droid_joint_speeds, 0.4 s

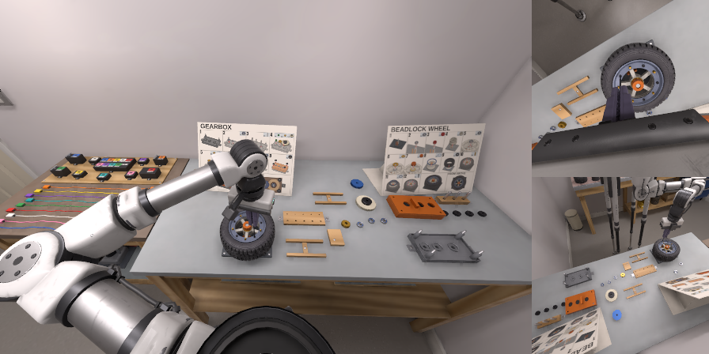R joints -73 92 76 134 79 98 134, 576 37 166, 0 0 -100, 27 96 0, 2. Torso joints 689. Base. Head 0 42. Camera 253 0 627, 74 0 -67, 0 -100 0

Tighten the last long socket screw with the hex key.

[0.02, 0.04, 0.01, -0.01, -0.01, -0.03, -0.40, 1.00, 0.000, 0.000, 0.000, 0.000, 0.00, 0.00]
